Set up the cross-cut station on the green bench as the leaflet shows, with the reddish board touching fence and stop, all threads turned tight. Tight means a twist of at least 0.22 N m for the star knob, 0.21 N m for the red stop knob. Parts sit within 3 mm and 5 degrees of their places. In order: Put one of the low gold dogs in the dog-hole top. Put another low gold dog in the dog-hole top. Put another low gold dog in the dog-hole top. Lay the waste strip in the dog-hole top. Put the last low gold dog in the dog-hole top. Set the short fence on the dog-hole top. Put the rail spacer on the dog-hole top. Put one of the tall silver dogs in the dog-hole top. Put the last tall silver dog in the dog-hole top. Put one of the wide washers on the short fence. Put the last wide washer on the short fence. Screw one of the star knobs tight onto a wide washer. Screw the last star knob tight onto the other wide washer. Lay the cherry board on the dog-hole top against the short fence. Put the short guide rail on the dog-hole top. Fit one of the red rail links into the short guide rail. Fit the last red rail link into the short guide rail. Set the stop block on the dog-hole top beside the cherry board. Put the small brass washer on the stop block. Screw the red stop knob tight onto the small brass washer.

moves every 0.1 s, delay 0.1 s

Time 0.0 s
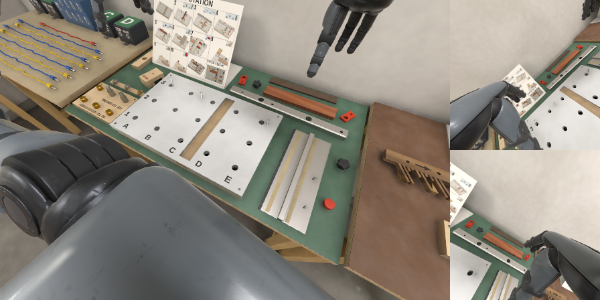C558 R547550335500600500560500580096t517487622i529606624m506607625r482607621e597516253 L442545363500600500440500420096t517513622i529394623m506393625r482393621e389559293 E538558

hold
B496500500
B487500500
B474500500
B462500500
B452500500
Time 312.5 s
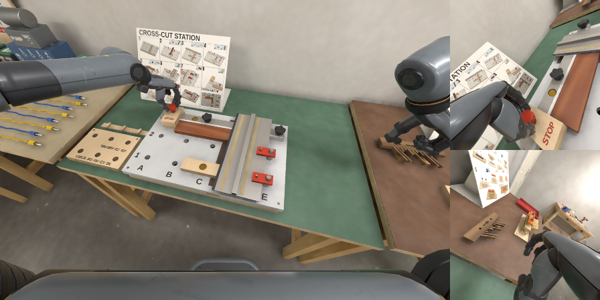C553 R615589320501600499593499463022t517520608i526573609m506544575r487540567e622524249 L447608382501600499428500431021t518474624i525435625m506438624r486457556e391537288 E500553

L500502500500533500500
L500502500500532500500
L499502500499532500500
L499502500499532500500t500485496e528511523
L499502500499532500500
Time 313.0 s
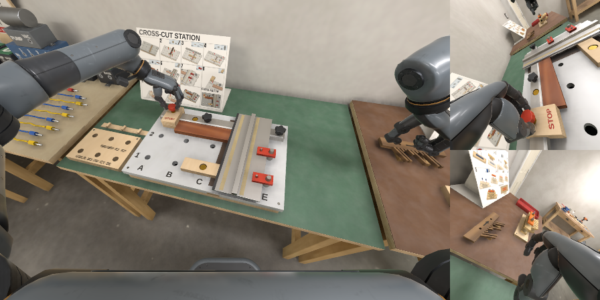C553 R615589320501600499593499463022t517520608i526573609m506544575r487540567e622524249 L447608382501600499401500485021t518474624i525435625m506437625r486457556e399546296 E500553

L499502500500533501500
L499503500500530501500
L499503500499518501500
L499502500499507501500
hold
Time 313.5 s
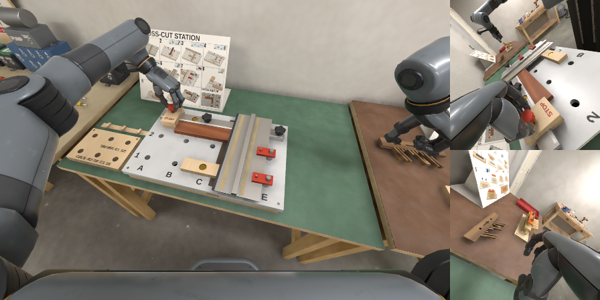C553 R615589320501600499593499463022t517520608i526573609m506544575r487540567e622524248 L447608382500600499405501531021t517473624i525435625m506437625r486457556e417550307 E500553

hold
hold
hold
hold
L499501500
L499500500
L499499500
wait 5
L499498500
hold
L500497500
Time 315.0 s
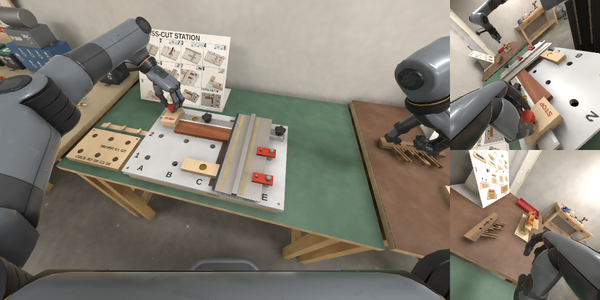C553 R615589320501600499593499463022t517520608i526573609m506544575r487540567e622524248 L447608381500600498405500532021t517473624i525434625m506436625r486457556e418550307 E500553

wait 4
L499500500t501493499i500505499m500503499
L499501500t500501500i500501500m500501500
Li500499500m500499500
Lt500502500i500498500m500498500
Lt500502500i500498500m500497500
L500501500500498500500t500503500i500498500m500497500
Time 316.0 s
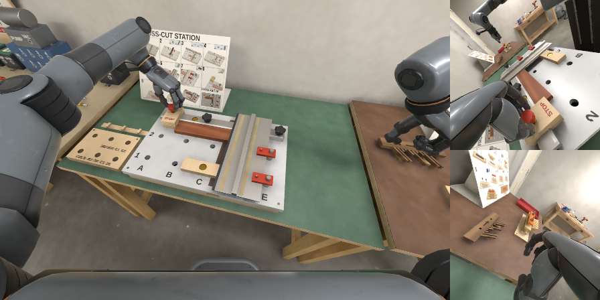C553 R615589320501600499593499463022t517520608i526573609m506544575r487540567e622524248 L447608382500600499405500532025t517475624i525432626m506435625r486457556e418550307 E500553

L500501500500489500500t500507500i501492499m500491500r500501504
L500501499500479500500t500507500i501491499m500490500r500502506e468494486
L499500499500471500500i501494499m500492499r500503507
L499500499500466499500r500502506
L500500499501463499500r500501504
